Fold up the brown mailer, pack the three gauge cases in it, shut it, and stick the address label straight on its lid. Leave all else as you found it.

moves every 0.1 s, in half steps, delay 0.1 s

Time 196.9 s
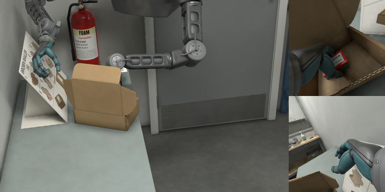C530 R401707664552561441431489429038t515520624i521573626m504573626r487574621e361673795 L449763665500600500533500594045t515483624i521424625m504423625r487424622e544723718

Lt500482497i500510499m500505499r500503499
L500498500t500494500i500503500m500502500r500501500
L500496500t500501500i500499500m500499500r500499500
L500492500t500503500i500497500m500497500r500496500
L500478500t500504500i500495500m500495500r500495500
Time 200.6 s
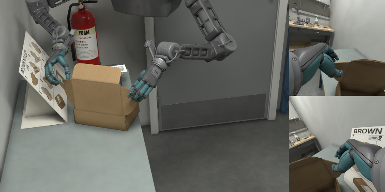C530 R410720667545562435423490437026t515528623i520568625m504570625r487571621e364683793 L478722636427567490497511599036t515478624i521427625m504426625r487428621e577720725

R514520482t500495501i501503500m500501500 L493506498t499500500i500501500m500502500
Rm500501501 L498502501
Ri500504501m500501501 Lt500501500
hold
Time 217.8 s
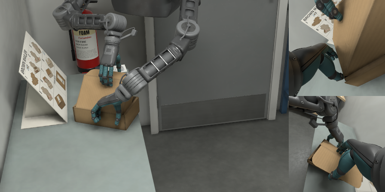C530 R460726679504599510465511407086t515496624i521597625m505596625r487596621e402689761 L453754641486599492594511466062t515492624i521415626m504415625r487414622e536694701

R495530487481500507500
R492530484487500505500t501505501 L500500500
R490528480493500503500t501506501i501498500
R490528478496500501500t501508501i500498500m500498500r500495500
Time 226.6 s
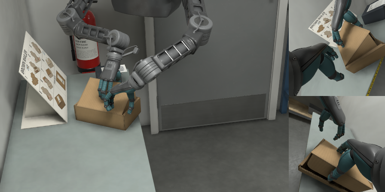C530 R458741671500600500459500409090t515494624i521599626m504599625r488594621e406695762 L468738639486599493592510461062t515492624i521415626m504415625r487414622e550687699

L541460564510502492500
Rt500507501i500497500m500498500 L537470576512504491500
Rt500511502i500495501m500497500 L534478573512504491500
Rt500512502 L526502557509502495500
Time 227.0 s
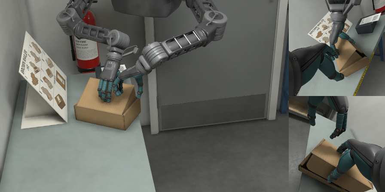C530 R458741671500600500459500409093t515492624i521599625m504600625r487594621e406695762 L477729651491600499591508460062t515492624i521415626m504415625r487414622e565684701

Rt500509502i500496501 L516524537
Rt500506501i500498500m500498500 L507522519
R498506501t500504501
Rt500503501i500498501
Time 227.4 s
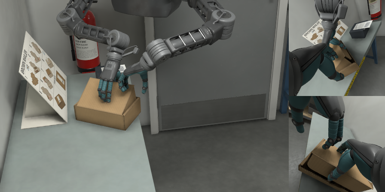C530 R458741671500600500459500409090t515494625i521599625m504600625r487594621e406695762 L481731661494600502591507459062t515492624i521415626m504415625r487414622e572684703

Rt500503501i500499501m500499501
Rt500504501 L500500500
Rt500508501i500497500m500498500
Rt500512502i500495501m500496500
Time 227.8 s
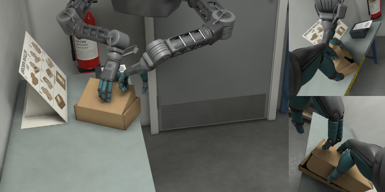C530 R458741671500600500459500409094t515491624i521600626m504600625r487594621e406695762 L481731661494600503591507459062t515492624i521415626m504415625r487414622e572684703

L500504500
Rt500508502i500497501m500497501 L500510500
Rt500505501i500498500m500498500 L501516502
R498506501500500500500t500504501 L501516502
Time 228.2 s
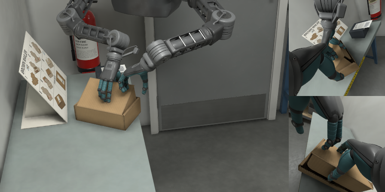C530 R458741671500600500459500409090t515494625i521599626m504600625r487594621e406695762 L481732660494600503591507459062t515492624i521415626m504415625r487414622e572685704

R497506499498500501500 L501512504
R497506497496502501500t500504501i500499501 L504514505
Rm500499501 L504516505
R499504498498500501500t501504501i500499500 L505516507i501500500
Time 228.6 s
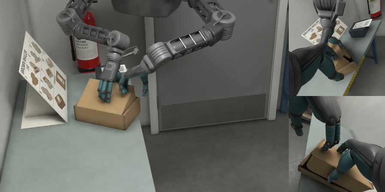C530 R458742671499600498459498409093t514492624i521599626m504599625r487594621e406696762 L481734661493600502591507460062t515492624i520414626m504415625r487414622e573686704

R500504500t501506501i500498500 L505516507
R500506500t501510502i500497500m500498500 L503518507
R500504500500500500500t500509502 L503520507i501502500
R500504500498500501500t500507501i500499500m500499500 L503518507i502502500
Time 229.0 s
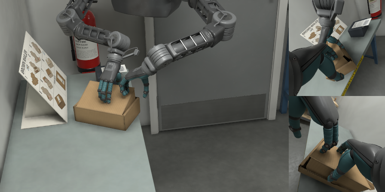C530 R458743671499600497459496409092t515492624i521598626m504599625r487594621e406696762 L482737662493600503591508460063t515492624i520414625m504415625r487414622e574686705

Rt500504501 L503514507
R500502500i500501500 L504510505501502497500
Rt501502501 Li502502500
hold
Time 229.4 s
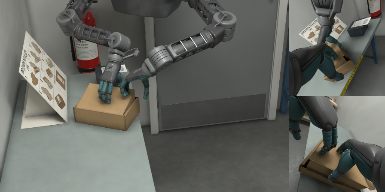C530 R458743671498600495459495409089t514494624i521597626m504598625r487594621e405697762 L482738662493600503591508460063t515492624i521414625m504415625r487414622e574687705

L501506504i501503500
R502496506t500502500i500501500m500501500r500501500 Li501503500
R504490511t500501500i500502500m500502500r500504500 L501508504i501503500
R504476516t500498500i500503500m500503500r500507500e489488500 L503512507499498498500
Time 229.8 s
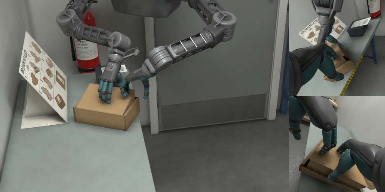C530 R458743672498600496459495409090t515495625i521599626m504599625r487595621e405697763 L482738663493600503591508460063t515492624i521414625m504415625r487414622e574687705

R500460517r500507500e485480499 L504516509499494498500i501503500
R489444515502498499500e477478502 L504520509500494500500
R472432511504492500500e467470504 L502520510500494500500
R440438505513476500500 L502522510i500502501
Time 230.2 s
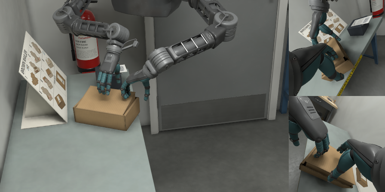C530 R458735675498600496460495409095t515492624i521602626m504601625r487602621e402693763 L483741664493600503593507463062t515492624i522415625m504415625r487414622e576688706

R408454499521458499500 L503524507
R386466494525448497500 L500524506
R382468493524446495500 L500524506i501500500
R383468495524444495500 L502524506i500499500
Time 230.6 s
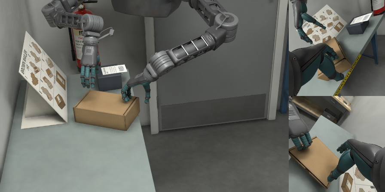C530 R436723675498599511491510401095t515492624i521602626m504601625r487602621e389687767 L483746665493600503593507464061t515492624i521417626m504415625r487414622e577689707

R387470496525446497500 L504524505i500498500
R422480497516462498500 L504522505
R468492501506484500500 Li499498500
R495502504503496501500
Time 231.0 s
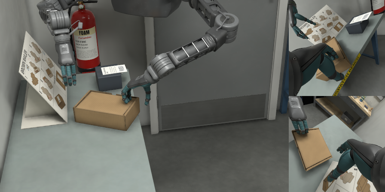C530 R416717674495597523523523406095t515492624i521602626m504601625r487602621e384681769 L483748666491600503593509464062t515492624i522416626m504414625r487414622e577690707

Li499498500m501501501
Li499498500
Li499497500
Li498497500m501501502
hold
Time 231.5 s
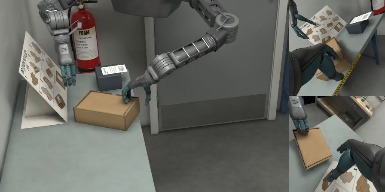C530 R416718674494597523524524406095t515492624i521602626m504601625r487602621e385681769 L483748666491600503593510464062t515492624i522416625m504414624r487414622e577690707

hold
R500502504 Lm501501502
Li501501500
hold
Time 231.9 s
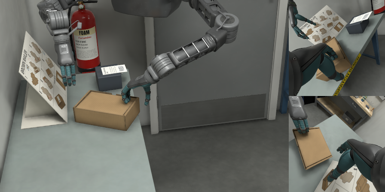C530 R416718674494597523524524406095t515492624i521602626m504601625r487602621e385681769 L483748666491600502593510464063t515492624i520413625m504415624r487414622e577690707

hold
L504500505t500492500i500508500m500508502r500508500
L508482505503500497500t500488500i500512500m499512501r500512500
L519470506506498511500t500489500i500512500m500513500r500512500
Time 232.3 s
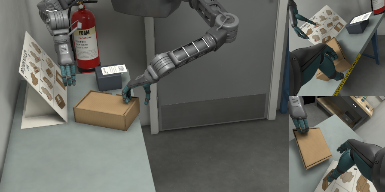C530 R416718674494597523524524406095t515492624i521602626m504601625r487602621e384681769 L483747666492600503593509464054t515487625i521419626m504419626r487419622e578690707

L532464501510494526500t500491500i500505500r500506500
L549472501516492543500t500497500i500505500m500504500r500504500
L560478505519490555500t500497500
L561486520518486559500t500498499m500503499
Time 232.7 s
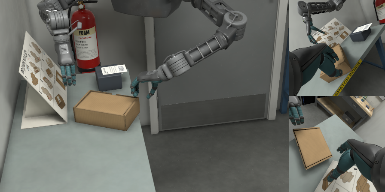C530 R416718674494597523524524406095t515492624i521602626m504601625r487602621e384681769 L489741667473596509591529469035t515478625i521427626m504429626r487428622e587690712

L553490538513482557500t500500499m500501500
L535496566508474548500t500499500
L519502591502468540500t500500501
L508506602501466532500
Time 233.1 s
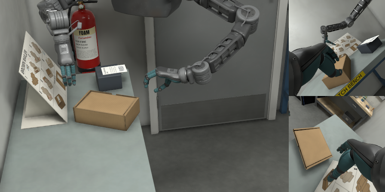C530 R416718674494597523524524406095t515492624i521602626m504601625r487602621e384681769 L498738676435576510574565484032t515477624i521430625m504430626r487429622e603690726

L504506601499468526500
L503506597498468524500
L501508598498468524500
L501508600499468526500
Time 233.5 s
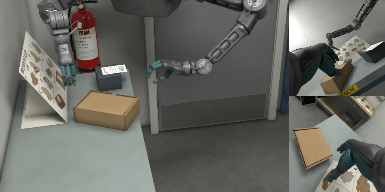C530 R416718674494597523524524406095t515492624i521602626m504601625r487602621e384681769 L498738699420558489559581502031t515476625i521430625m504430626r487429622e613679737

L498508603499468526500
L495510611497470527500
L484516615498484522500e498568524
L467522611499506515500e491574522
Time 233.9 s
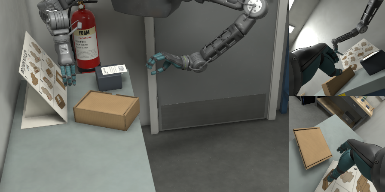C530 R416718674494597523524524406095t515492624i521602626m504601625r487602621e384681769 L498739719415544471542590512031t515476625i521430625m504430626r487429622e615681740

L452526595499522509500
L445532581499532503500
L438532557500530500500
L438530528499520498500
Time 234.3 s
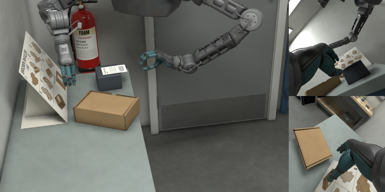C530 R416718674494597524524524406095t515492624i521602626m504601625r487602621e384681769 L486746743409537483536593507031t515476625i521430625m504430626r487429622e612697745

L452522508499510498500
L477510500
hold
hold
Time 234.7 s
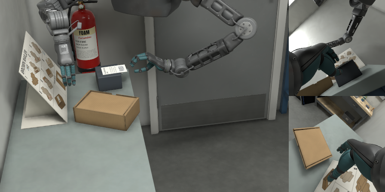C530 R416718674494597524524524406095t515492624i521602626m504601625r487602621e384681769 L478749745408537489537593504031t515476625i521430625m504430626r487429622e607708746

hold
L482498496
L466500494
L459500492
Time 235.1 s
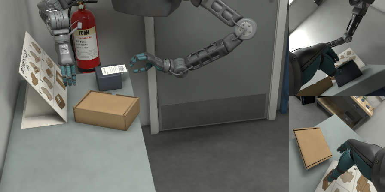C530 R416718674494597523524524406095t515492624i521602626m504601625r487602621e384681769 L476749745408537489537593504031t515476625i521430625m504430626r487429622e606709746

L459500492
L460500491
L465500492
L477500496
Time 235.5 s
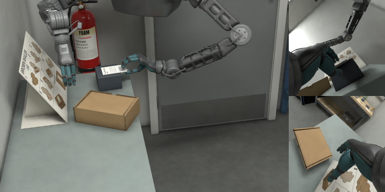C530 R416718674494597523524524406095t515492624i521602626m504601625r487602621e384681769 L468749743408537489537593504031t515476625i521430625m504430626r487429622e601716746

hold
hold
hold
Lt500494500i500505500m500506500r500506500
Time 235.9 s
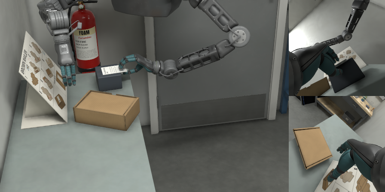C530 R416718674494597523524524406095t515492624i521602626m504601625r487602621e384681769 L465749742408537489537593504031t515476625i521430625m504430626r487429622e599718746

hold
Lt500494500i500506500m500506500r500506500
Lt500494500i500506500m500506500r500506500
Lt500494500i500506500m500506500r500506500
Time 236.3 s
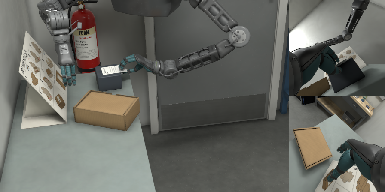C530 R416718674494597523524524406095t515492624i521602626m504601625r487602621e384681769 L465749742408537489537593504018t515470625i521436626m504437626r487436622e599718746

Lt500494500i500506500m500506500r500506500
Lt500494500i500506500m500506500r500506500
Lt500494499i500506499m500506499r500506500
Lt500494500i500507500m500501499r500506499
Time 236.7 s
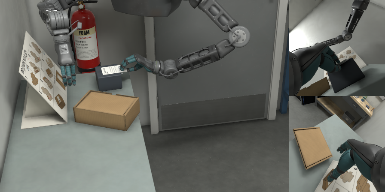C530 R416718674494597523524524406095t515492624i521602626m504601625r487602621e384681769 L465749742408537489537593504005t515463625i521443626m504443626r487443622e599718746

Lt500497499i500503499m500503499r500506499
Lt500493497i500504497m500504498r501502499
Lt501489495i500507496m500505498r501503499
Lr501503499
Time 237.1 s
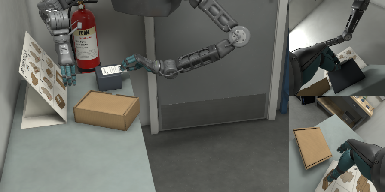C530 R416718674494597523524524406095t515492624i521602626m504601625r487602621e384681769 L465749742408537489537593504000t515459624i521446626m504446626r487447622e600718746

Rt500506500i500497500m500494500r500493500 L502500499i499506497
Rt500512500i500491500m500488500r500487500 L502488499t500492497
Rt500511499i500490499m500488500r500487500 L502474499i499505498
Rt500510499i500490499m500488500r500488500 L502464499
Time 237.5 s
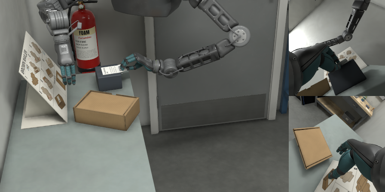C530 R416718674494597524524524406082t515499625i521597626m504595625r487595621e384681769 L465748742408537489537593504000t516459624i521447625m504446625r487448622e600717746

Rt500513500i500489500m500488500r500488500 L503456501
Rt500514500i500487500m500488500r500488500 L503448501
Rt500512500i500488500m500488500r500488500 L500440500e514478492
Rt500509500i500488500m500488500r500488500 L499434498e514478491
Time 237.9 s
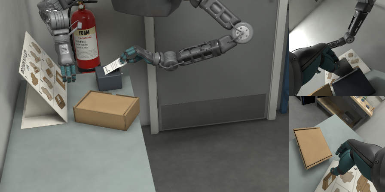C530 R416718674494597523524524406051t515514624i521581625m504579625r487579621e384681769 L465739742408538489537593504000t515458623i521446625m504447625r488450621e603714746

Rt500509500i500488500m500488500r500488500 L499432496500498500500e514480497
Rt500509500i500488500m500489500r500493500 L498440488501492502500
Rt500509500i500495500m500495500r500495500 L496452472501484502500
Rt500503500i500495500m500497500r500497500 L490470450501472502500
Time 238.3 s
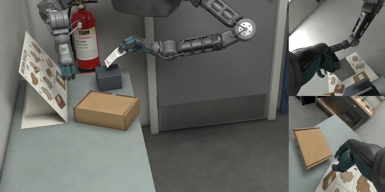C530 R416718674494597523524524406024t515526624i521566625m504564625r487564622e384681769 L465725741408538487537593505000t515458623i521446625m504447625r488450621e605710745

Rt500503500 L485486431501462502500
Rt500500499i500499500 L482496419501456502500
Rt501505499i500497499m500498499 L484500412500452500500e437596611
Rt500501500i500498500m500499500 L483502410502450499500e415594613
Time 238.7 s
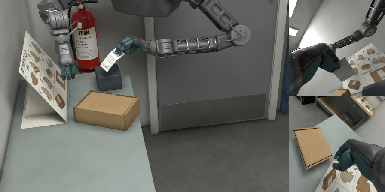C530 R416718674494597523524524406015t515531624i521561625m504561625r487561622e384681769 L462720724416537461533593517000t515458623i521446625m504447625r488450621e601723760

Rt500505499i500496499m500498499 L483500410503450501500
Rt500506499i500496499 L481500411501452502500
Rt500499500i501500500m500501500 L479500410500452500500
Rt500501500i500499500m500499500 L477500410500452500500m501504498
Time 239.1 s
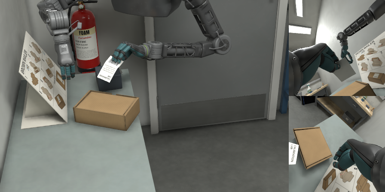C530 R416718674494597524524524406006t515537623i521557624m504559624r487561622e384681769 L459720703435537434524593528000t515458623i521446625m504447625r488450621e581740777

Rt500497502i500503501m500501501 L476502415502454499500
Rt500498501 L478506425502464499500
L480510437500476500500e442512464
Ri500501500 L484514446500488500500e473502446
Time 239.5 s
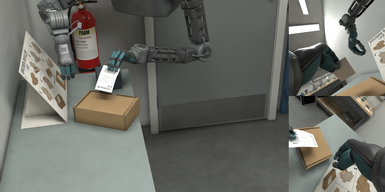C530 R416718674494597524524524406011t515534624i521559625m504560625r487561622e384681769 L456721685457538418514593535000t515458623i521446625m505447625r488450621e559747777

L485518454500496500500e486498452
L483522461
L485522465
L492512478
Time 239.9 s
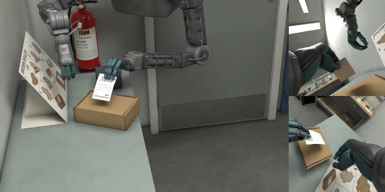C530 R416718674494597523524524406012t515533624i521560625m504560625r487561622e384681769 L453725675460537417513593535000t515458623i521446625m505447625r488450621e555747767

L497502493
hold
hold
hold
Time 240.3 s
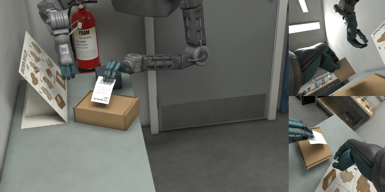C530 R416718674494597523524524406012t515533624i521560625m504560625r487561622e384681769 L452726673460537417513593535000t515458623i521446625m505447625r488450621e553747765

hold
R501500497
R501498497
hold
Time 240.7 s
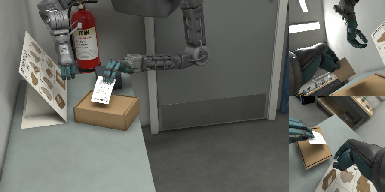C530 R416718674494597524524524406012t515533624i521560625m504560625r487561622e385681769 L452726673459537417513593535000t515458623i521446625m505447625r488450621e553747765

hold
Li500504499m500504498
hold
R505506496 L500506500499502498500
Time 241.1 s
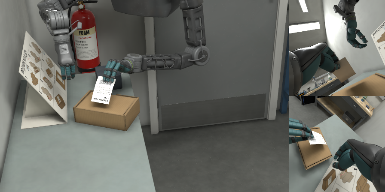C530 R416718674494597523524524406012t515533624i521560625m504560625r487561622e385681769 L452726673459537417513593535000t515458623i521446625m504447625r488450621e553747765

R512514493 L501514497499504496500
R520518490 L503520497497506493500
R522520490 L504522499497506493500
R521520488 L502522499498504494500
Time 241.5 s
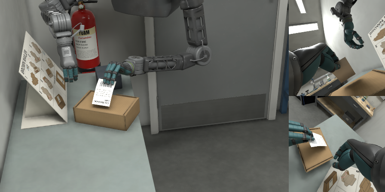C530 R419720672494597524524524406012t515533624i521560625m504560625r487561622e387682768 L452729673458538417518593533000t515458623i521446625m504448625r488450621e555747764

R519522488 L500524500499502496500
R522520490 L501524502503502497500
R522520490e514500491 L504522505507500495500
R525520488 L505522509511498494500
